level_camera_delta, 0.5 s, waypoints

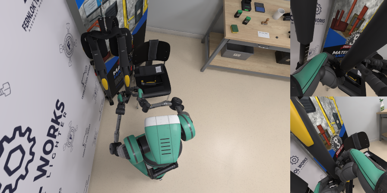R -22 1378 562, -79 50 34, 37 -5 93, 10, tips 15 41 120, 21 62 124, 4 70 125, -13 63 122, -28 65 110. L -51 1463 566, 62 54 57, 74 -15 -66, 37, tips 15 -22 124, 21 -73 126, 4 -74 125, -13 -69 122, -28 -69 109. Base. Camera 2409, 7 93 35, 100 -7 0

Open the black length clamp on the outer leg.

R498500500499500501501t500499500i500501500m500500500r500501500l500501500 L502499501500501499486t502471491i499518496m501512497r501505499l500500500
